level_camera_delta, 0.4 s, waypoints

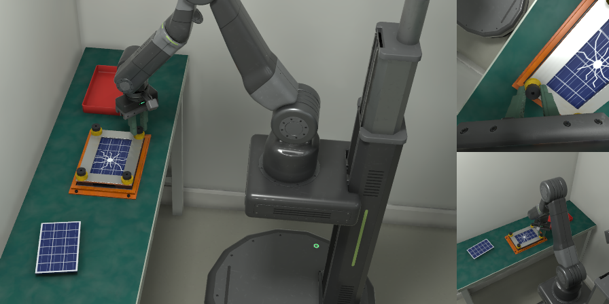R -201 1316 1523, 0 100 0, -77 0 -64, 24. Base. Camera 1376, 3 68 74, 100 -4 0

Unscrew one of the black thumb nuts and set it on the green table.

R500497500500477500494
